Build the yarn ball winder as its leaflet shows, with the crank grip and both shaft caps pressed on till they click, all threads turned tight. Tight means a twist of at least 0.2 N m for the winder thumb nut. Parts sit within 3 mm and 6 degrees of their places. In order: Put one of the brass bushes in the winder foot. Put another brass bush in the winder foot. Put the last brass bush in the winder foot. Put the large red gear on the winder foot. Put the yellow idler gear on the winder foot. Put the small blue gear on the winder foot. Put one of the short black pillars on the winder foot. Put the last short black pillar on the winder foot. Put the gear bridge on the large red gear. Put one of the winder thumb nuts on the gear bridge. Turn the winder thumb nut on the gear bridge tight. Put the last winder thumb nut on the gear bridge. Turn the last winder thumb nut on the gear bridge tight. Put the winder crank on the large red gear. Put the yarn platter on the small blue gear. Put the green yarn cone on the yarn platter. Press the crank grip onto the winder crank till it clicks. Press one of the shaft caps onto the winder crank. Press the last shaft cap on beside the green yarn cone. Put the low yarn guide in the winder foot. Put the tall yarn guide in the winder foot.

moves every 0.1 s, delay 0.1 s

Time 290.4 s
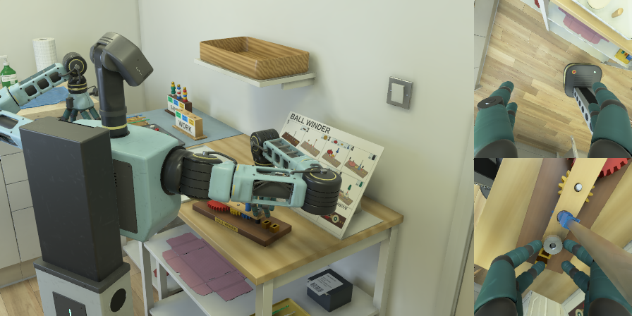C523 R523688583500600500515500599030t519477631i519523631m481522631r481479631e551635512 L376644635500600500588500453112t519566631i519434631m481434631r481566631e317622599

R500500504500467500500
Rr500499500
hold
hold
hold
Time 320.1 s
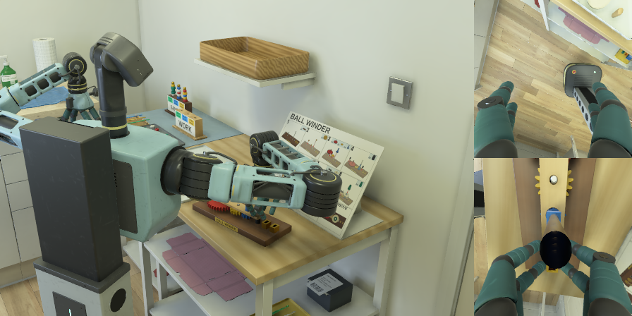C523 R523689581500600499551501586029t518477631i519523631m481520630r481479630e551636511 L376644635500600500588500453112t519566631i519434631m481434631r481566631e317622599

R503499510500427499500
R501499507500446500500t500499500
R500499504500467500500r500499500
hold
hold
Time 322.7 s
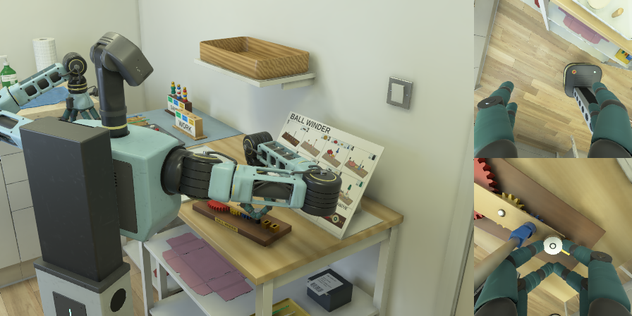C523 R518689579500600499598500480021t518482630i519519631m481506626r481495626e551636511 L376645635500600500588500453112t519566631i519434631m481434631r481566631e317622599

R501499499501495500500t500504499i500492498m500497499r500503499
R504499499500477500500t500499500i500501500m500501500r500499500
R507499499500457500500t500497500i500503500m500503500r500497500
R509499500500441500500i500503500r500497500
R510500501500432500500m500502500
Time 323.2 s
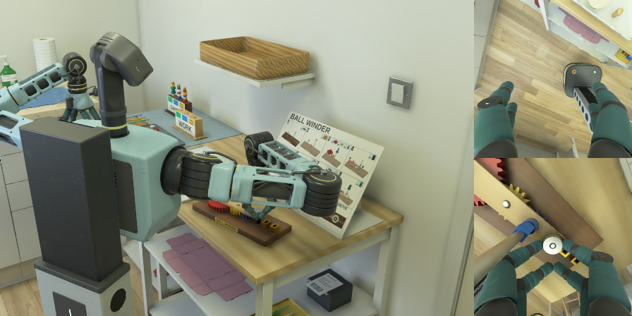C523 R519689579500600499600500505026t518479630i519521631m481508627r481493626e551636510 L376644635500600500588500453112t519566631i519434631m481434631r481566631e317622599

R510500504500429500500
R509500506500428500500m500506501r500494501
R508499508500428499500m500509503r500490503
R506499508500427499500t500500501m500510504r500489504e500499508
R504499509500427499500t500499501m500508503r500491503e500498510
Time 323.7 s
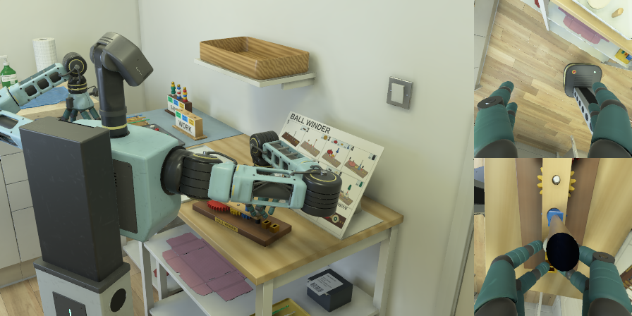C523 R523689581500600500557500582028t518478630i519522631m481515628r481485628e551636510 L376645635500600500588500453112t519566631i519434631m481434631r481566631e317622599

R503500509500431499500m500506502r500494502e500498510
R501500507500448500500
Ri500501500
R500499501500486500500
R500499500m500501500r500499500
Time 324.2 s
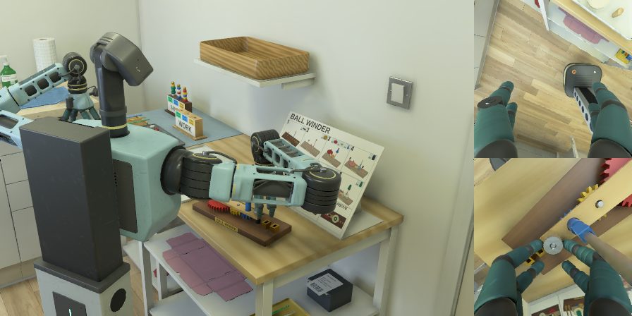C523 R524689584500600500488500599029t518477631i519523631m481522631r481478631e551635513 L376645635500600500588500453112t519566631i519434631m481434631r481566631e317622599

hold
hold
Rt500505500i500495500m500496500r500504500
hold
Rt500505500i500495500m500496500r500504500
Rt500499500i500500499m500496500r500504500
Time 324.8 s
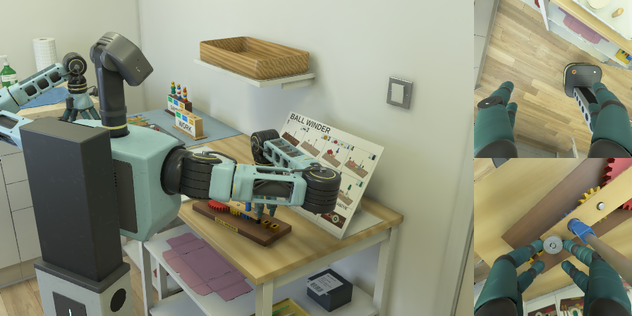C523 R524689584500600500486500599025t518480631i519521631m481520631r481480631e551635513 L376644635500600500588500453112t519566631i519434631m481434631r481566631e317622599

Ri500500499m500496500r500504500
Rm500496500r500504500
Rm500496500r500504500
Rm500496500r500504500
Rm500496500r500504500
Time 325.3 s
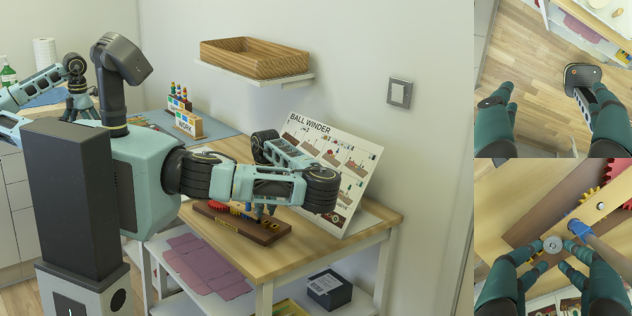C523 R524689584500600500486500599027t518478631i519521631m481515631r481485631e551635513 L376645635500600500588500453112t519566631i519434631m481434631r481566631e317622599

Rm500496500r500504500
Rm500496500r500504500
Rm500496500r500504500
Ri500501500m500496500r500504500
Rm500496500r500504500
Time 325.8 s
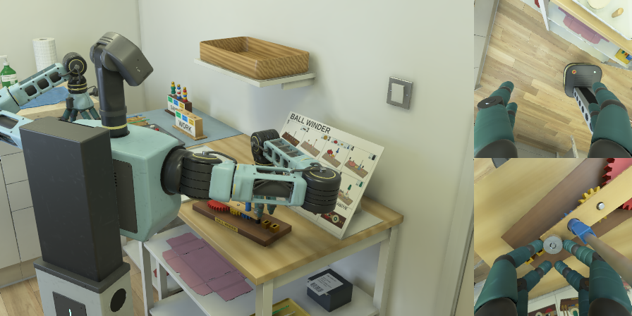C523 R524689584500600500486500599027t518478631i519521631m481509631r481491631e551635513 L376644635500600500588500453112t519566631i519434631m481434631r481566631e317622599

Rt500501500i500499500m500499500r500501500
Rt500515495i500479493m500482490r500518490
Rt500528487i500461479m500466474r500535474
Rt500534479i500453465m500458460r500542460
R500500499500503500500t500533480m500459461
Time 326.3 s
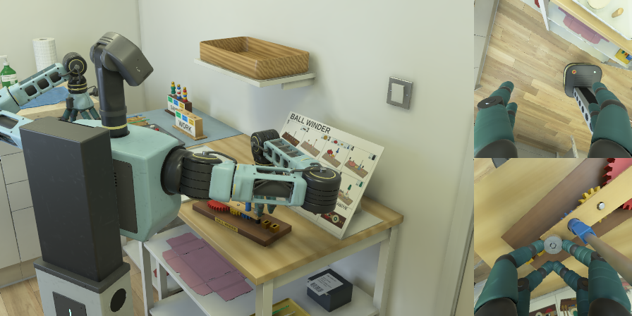C523 R524689584500600500486500599021t518482630i519519630m481505630r481495630e551635513 L376644635500600500588500453112t519566631i519434631m481434631r481566631e317622599

R500499496500519500500
R500499493500538500500i500454465
R499499491500554500500
R498499490500559500500
R497499492500546500500
